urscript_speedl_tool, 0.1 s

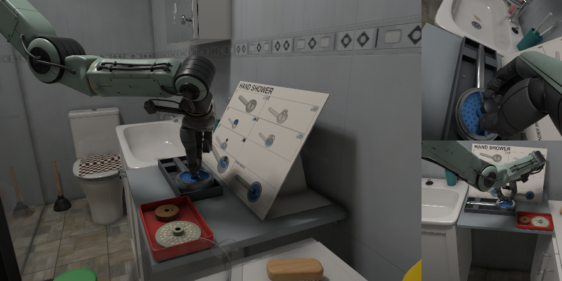R -51 267 695, 0 100 0, 0 0 100, 25, tips 20 33 149, 30 78 150, 8 77 150, -13 48 80. Base. Camera 342, -1 28 96, 100 2 0

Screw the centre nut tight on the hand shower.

speedl(in_tool([0.000, 0.000, 0.000, 0.00, 0.00, 0.09]), a=5)
rq_move(202)
set_thumb([0.000, 0.000, 0.000])
set_index([0.000, -0.017, 0.010])
set_middle([0.000, 0.029, 0.002])
set_ring([0.000, 0.000, 0.000])
set_base([0.000, 0.000, 0.00])
